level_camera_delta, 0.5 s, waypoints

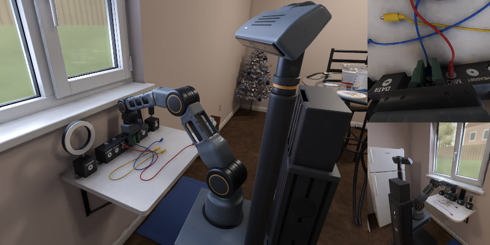R -237 532 966, 10 99 -5, -46 0 -89, 16. Base. Camera 578, 0 40 91, 100 -1 0

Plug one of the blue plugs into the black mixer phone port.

R494500503501500501493 B500500500
